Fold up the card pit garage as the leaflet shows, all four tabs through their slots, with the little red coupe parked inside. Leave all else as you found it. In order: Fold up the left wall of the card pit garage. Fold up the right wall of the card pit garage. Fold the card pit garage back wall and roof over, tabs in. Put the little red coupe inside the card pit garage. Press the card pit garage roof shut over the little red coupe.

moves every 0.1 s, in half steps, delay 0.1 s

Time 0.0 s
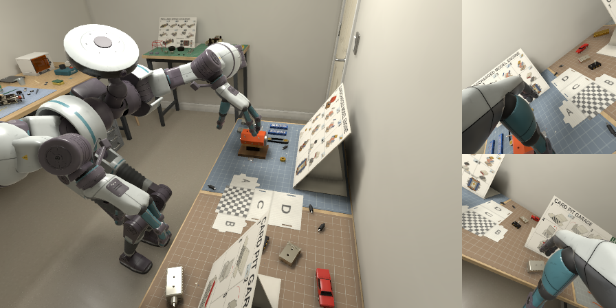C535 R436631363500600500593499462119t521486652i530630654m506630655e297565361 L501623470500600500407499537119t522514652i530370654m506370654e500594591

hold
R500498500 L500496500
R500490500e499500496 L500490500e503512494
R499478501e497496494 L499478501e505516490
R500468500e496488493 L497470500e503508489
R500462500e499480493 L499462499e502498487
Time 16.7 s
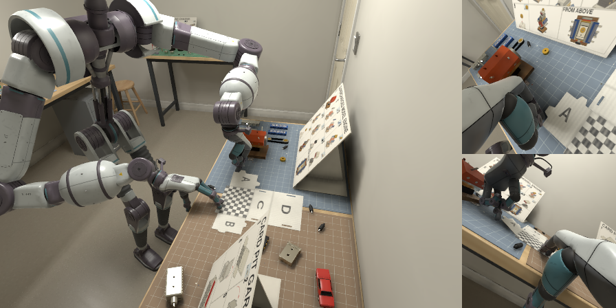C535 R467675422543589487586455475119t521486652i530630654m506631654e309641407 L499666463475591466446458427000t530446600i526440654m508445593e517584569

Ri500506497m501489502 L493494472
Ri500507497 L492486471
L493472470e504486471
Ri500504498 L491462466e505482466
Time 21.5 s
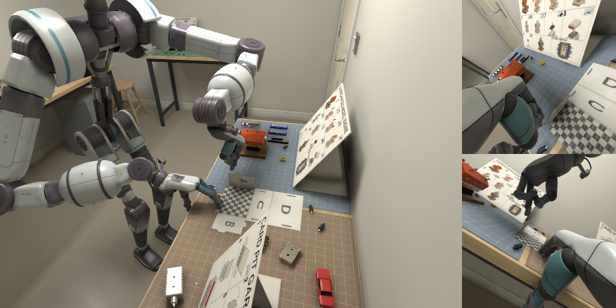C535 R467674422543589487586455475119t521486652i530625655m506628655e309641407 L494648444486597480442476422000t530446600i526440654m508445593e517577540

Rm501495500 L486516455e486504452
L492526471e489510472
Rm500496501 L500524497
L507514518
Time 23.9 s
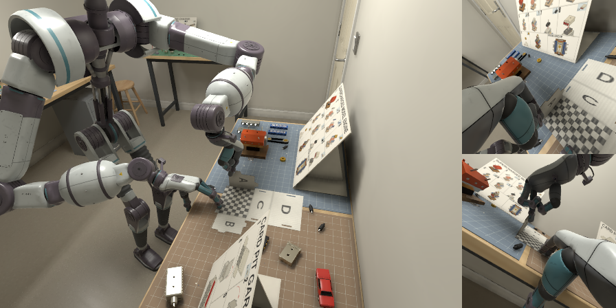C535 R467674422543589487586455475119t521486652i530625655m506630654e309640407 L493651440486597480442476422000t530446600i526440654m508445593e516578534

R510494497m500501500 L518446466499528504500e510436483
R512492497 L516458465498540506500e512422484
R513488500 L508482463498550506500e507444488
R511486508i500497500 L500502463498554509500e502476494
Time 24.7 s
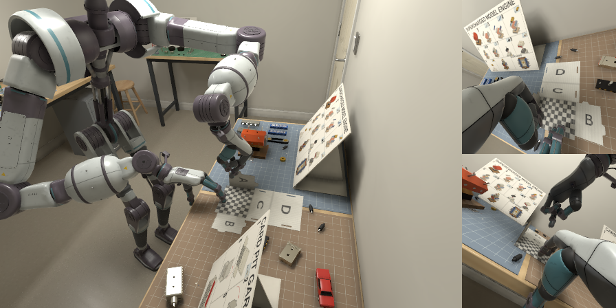C535 R471669426541591488587458475117t521486652i530616657m506630654e315642406 L495642425470595492412469465000t530446600i526440654m508445593e517563528

R510506570i500507498 L491508468497556508500e498512499
R506508545 L490508467498556506500e497516498
R503510520 L488508469498556506500e496510492
R500516503 L486506469498556506500
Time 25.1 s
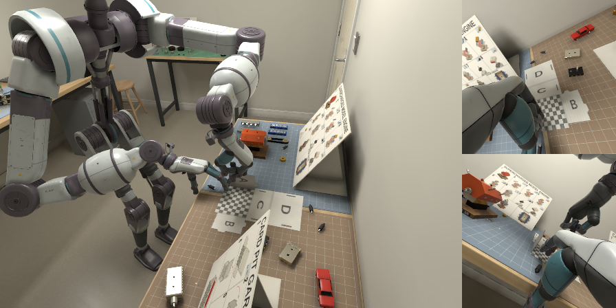C535 R473670440540591488587458475119t522486652i530630653m506630654e320649415 L493643419464593505407464502000t530446600i526440654m508445593e517564527

R498524499 L487506470498554506500
R498526499 L486506472499554504500
R499522502 L486506472499556504500
R499518502 L484506471499556504500e494498481
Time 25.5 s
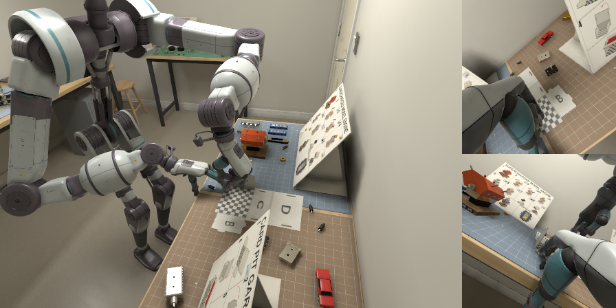C535 R473673440540591488587458475119t522486652i530630653m506630654e319650417 L490643414465592519416461537000t530446600i526440654m508445593e516564524

R497516500m500499501 L486506472499554504500e493496480
L485504474499554504500
R500512500 L485506474500556503500
Ri501497501m500496501 L488506473500556503500
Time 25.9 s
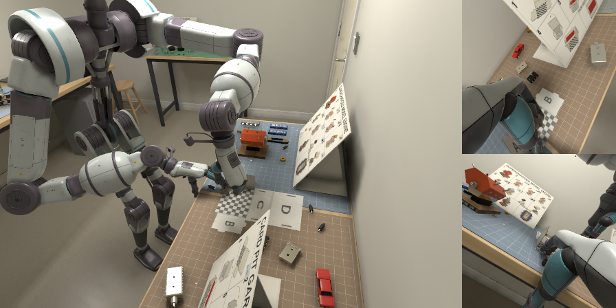C535 R473675440542590487586456475119t522486652i530632653m506633654e317650418 L488644409473591532438458567000t530446600i526440654m508445593e514563520

Rm501495501 L488506473500554503500
Rm501495502 L486504472499554502500e489502474
Ri500496501m501494502 L486504475499554502500e489500472
L486502475499556502500e486502472
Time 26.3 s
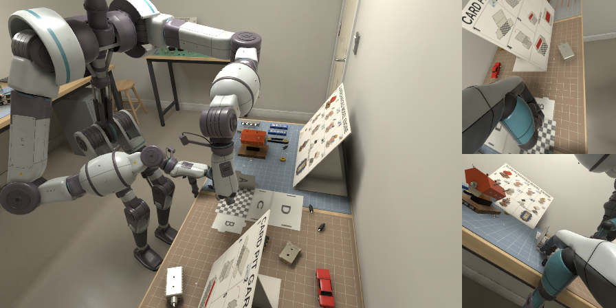C535 R473675440543590487586456475119t521486652i530631653m506633654e317651419 L485645403486590540470457585000t530446600i526440654m508445593e511565514

L486504475499556502500e484506471
Rm500493502 L488506473500556500500
Ri500497501 L486510475500554500500
Rm501493501 L486514472500554500500
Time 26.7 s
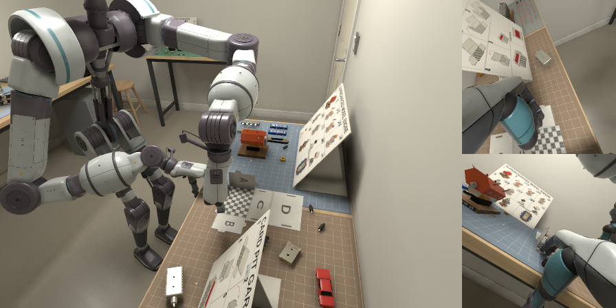C535 R473675440543589487586455475119t521486652i530630653m506632654e317651419 L483646398503591542506458590000t530446600i526440654m508445593e508565507

Rm501492501 L486522472500552500500
Ri500496501 L487538470500542500500
Rm501492502 L489550472500528500500e474526468
Rm501491502 L492548477500514500500e479522474
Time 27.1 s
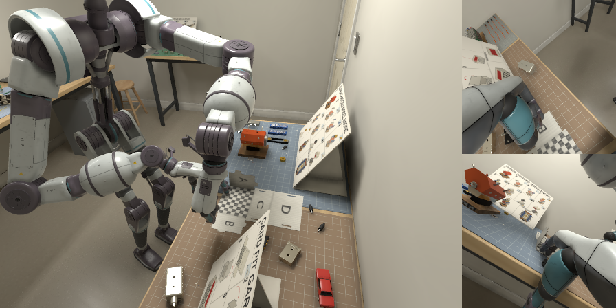C535 R473675440543589487586455475119t521486652i530630653m506632654e317651419 L481650392517591539537458583000t530446600i526440654m508445593e503570500

Ri500495502 L495540486e486518485
Ri500493502 L499522492e492510494
Ri500491502 L502510497
Ri500491502m501490501
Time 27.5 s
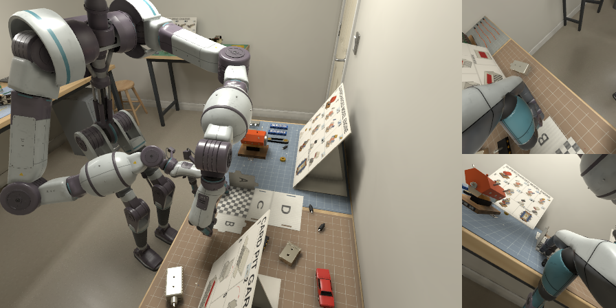C535 R473675440543589487586455475119t521486652i530629654m506632654e317651419 L479659389519590538542457580000t530446600i526440654m508445593e500574496

Ri500491502
Ri499489503
Ri499487503
R497514500i499487503 L500504500
Ri500487503 L502518501500502500500
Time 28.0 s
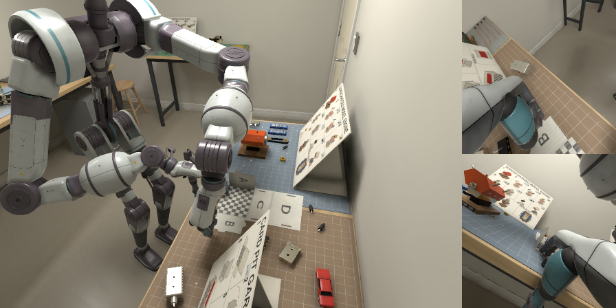C535 R473675440543589487586455475119t521486652i530626654m506630654e317651419 L480659389519591538542458580000t530446600i526440654m508445593e500574496

Ri500486503 L504532505
L504536505
Rm500493502 L502528501
L501520498
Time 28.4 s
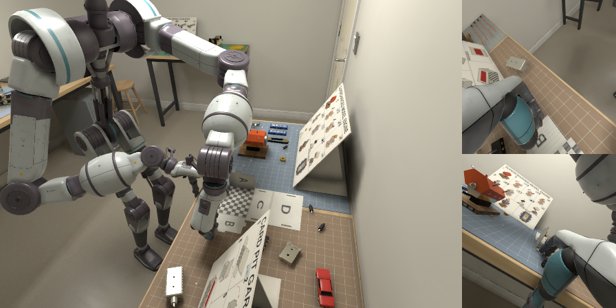C535 R473674440543589487586455475119t521486652i530626654m506629654e317651419 L480665390520591538543457580000t530446600i526440654m508445593e499577496

Ri499487503 L501514498
Rm500494501 L500510500
hold
hold
L501504506
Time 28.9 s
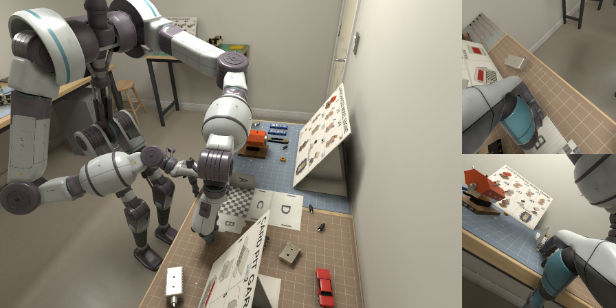C535 R473674440543589487586455475119t521486652i529625655m506629655e317651419 L480667390520591537543458580000t530446600i526441654m508445593e498579496

Rm500495501 L503504510
Rm500495500 L504502511
L506504512500500500500
Ri500487503 L504504511
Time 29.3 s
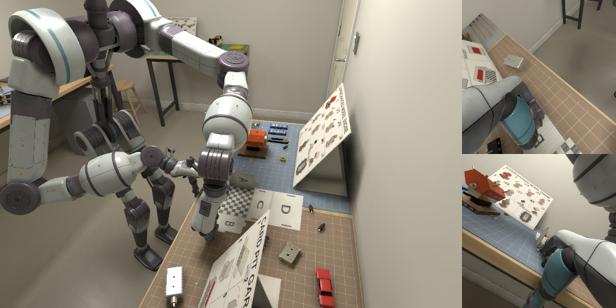C535 R473674440543589487586455475119t521486652i529626655m506629655e317651419 L480667391520591537543458580000t530446600i526440654m508445593e499579497

L506502509
Rm501496501 L506494509
L506482509e510482507
L506468512i501504499
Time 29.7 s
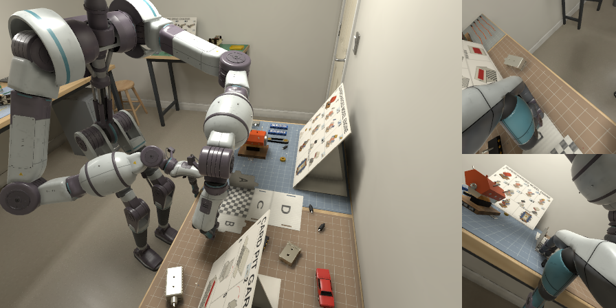C535 R473674440543589488586455475119t521486652i530626655m506629654e317651419 L481666392520591537543458580000t530446600i525436655m508445593e500578499

L508460516i501506498
Rm500497500 L509462524i501507498
L510466530
L508472523
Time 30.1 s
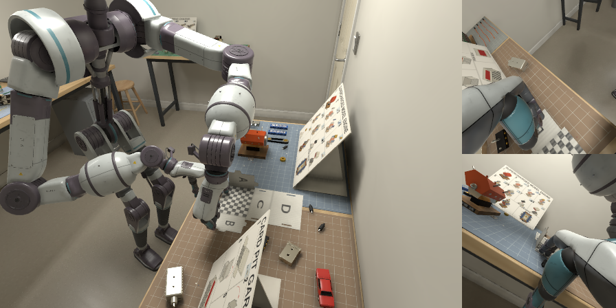C535 R473674440544589488586455475119t521486652i530625655m506629655e317651419 L482658396520591537543458580000t530446600i526441653m508445593e504574502

Rm500498501 L506482512i500499500
L496496485
L488508459e477500460
Rm499499500 L484528451i500501500
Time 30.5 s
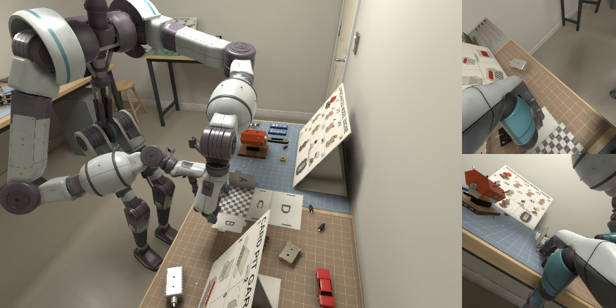C535 R473674440543589487586455475119t521486652i530625655m506629655e317651419 L482655396520591537543458580000t530446600i526441653m508445593e505572504

L487544458i500500501
L494550475
L498544489
L501530498
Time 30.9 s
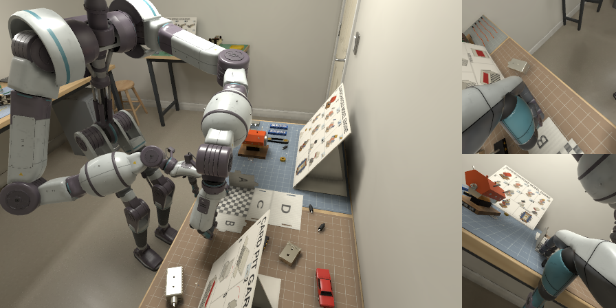C535 R473674440543589488586455475119t521486652i530626655m506629655e317651419 L480663389519590538543457580000t530446600i526440654m508445593e499576496

Rm500499500 L502516501
L502506501
Rm500500501
L500502500
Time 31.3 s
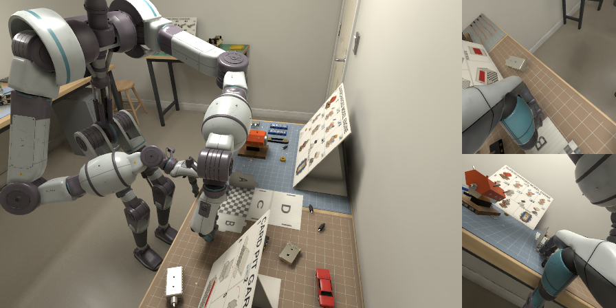C535 R473674440543589488586455475119t521486652i530626655m506629654e317651419 L480666389520591537543458580000t530446600i526440654m508445593e498578496

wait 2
Rm500500499 L502506501
L502510504
L502510507
L506506509
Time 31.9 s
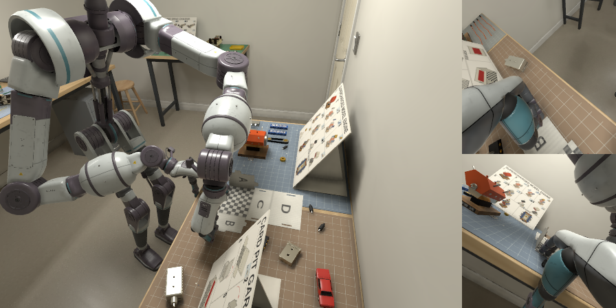C535 R473674440543589488586455475119t521486652i530626655m506630654e317651419 L480667390520591537543458580000t530446600i526440654m508445593e498579496

L506506515
L508506516
L506506515
Rm500500501 L506504512
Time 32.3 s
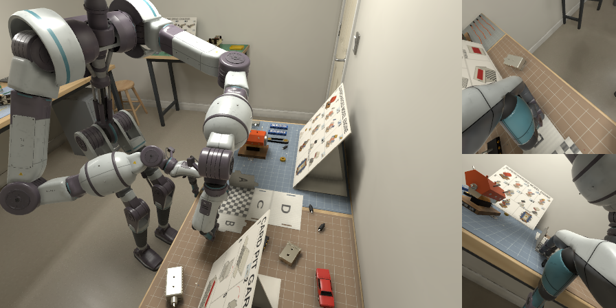C535 R473674440543589488586455475119t521486652i530626655m506630654e317651419 L481667392520591537543458580000t530446600i526440654m508445593e500579498

L506498509e507490508
L506486509i500503499e510484507
L508472513i500505498e513478512
L507464518i501507498
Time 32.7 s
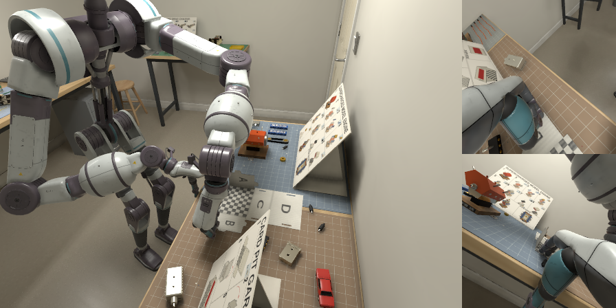C535 R473674440543589488586455475119t521486652i530626655m506630655e317651419 L481665393520591537543458580000t530446600i525436655m508445593e501577499

L509462524i501507498
L511468528i501506498
L512478527i501508497
Ri498487502 L508490519i501509497
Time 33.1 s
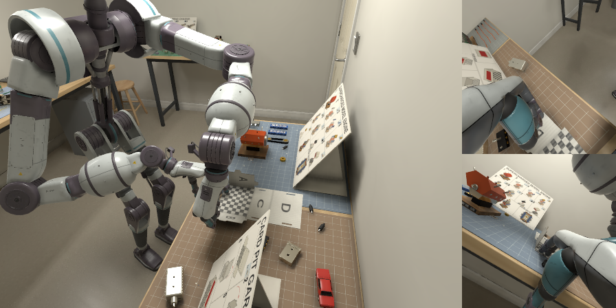C535 R473674440544589488586455476119t521486652i531626655m506631655e317650418 L482657396520591536543459580000t530446600i525436655m508445593e505573504

Rm500499499 L499500492
Ri497487502 L491510466
L486528452i501505498e467510450
Ri498486503 L486542455i500501500
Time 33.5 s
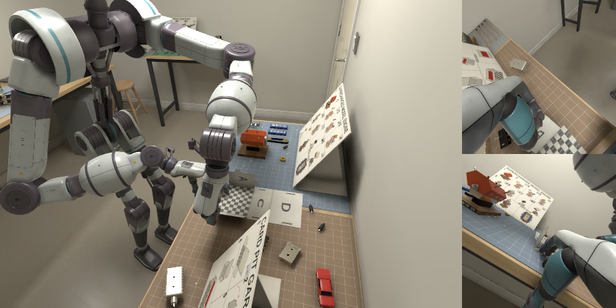C535 R473675441543589488586455476119t521486652i530625654m506630654e317651418 L482656395519591537543458580000t530446600i526442653m508445593e504573502

L492548471i500498501
L497544488
Ri497487503m500500501 L501528498i500499500
L502516501
